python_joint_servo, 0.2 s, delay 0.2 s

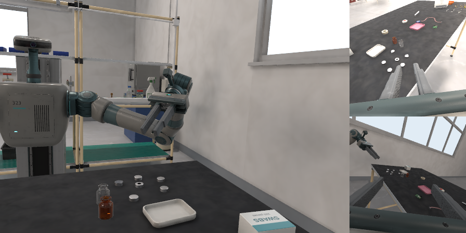R joints 53 43 -21 110 -86 51 -21, 681 -158 1010, 51 86 -7, 86 -50 11, 128. L joints 58 56 -14 90 -89 83 -19, 708 423 960, 63 -57 -52, -66 -75 3, 32. Torso joints 452. Camera 1439 251 1114, -94 32 -15, 31 95 5
right.servo_j([0.928, 0.750, -0.371, 1.912, -1.509, 0.897, -0.367])
right.gripper.move(0.128)
left.servo_j([1.014, 0.972, -0.236, 1.578, -1.560, 1.442, -0.330])
left.gripper.move(0.032)
torso.move(0.452)

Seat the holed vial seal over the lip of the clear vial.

right.servo_j([0.927, 0.751, -0.370, 1.913, -1.507, 0.897, -0.369])
left.servo_j([1.413, 0.711, -0.569, 1.072, -1.758, 1.670, -0.569])
